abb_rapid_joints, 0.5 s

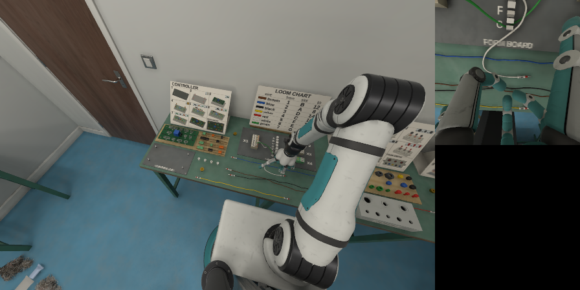R joints 6 37 121 0 21 134, 489 -41 938, 0 0 -100, -76 -65 0, 18, tips 0 -17 133, 113 -36 129, 10 13 133, -10 13 133, -113 -36 129. Torso joints 827. Base. Camera 11 204 1760, 53 14 -83, 25 -97 0
MoveAbsJ [5.5,37.1,121.4,0.0,21.2,134.1], vmax, fine, tool0;
g_MoveTo 17.6;
Set_thumb [0.0,-17.1,132.6];
Set_index [113.2,-36.4,128.8];
Set_middle [10.1,13.3,132.6];
Set_ring [-10.0,13.3,132.6];
Set_little [-113.1,-36.4,128.6];
Set_torso [826.8];
Set_base [0.0,0.0,0.0];

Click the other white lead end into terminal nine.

MoveAbsJ [6.1,40.9,123.6,-0.1,15.2,162.9], vmax, fine, tool0;
g_MoveTo 17.8;
Set_thumb [0.0,-17.0,132.7];
Set_index [112.4,-36.3,129.5];
Set_middle [10.3,13.5,132.8];
Set_ring [-10.3,13.5,132.9];
Set_little [-112.4,-36.6,128.6];
Set_base [-0.1,-0.2,0.0];
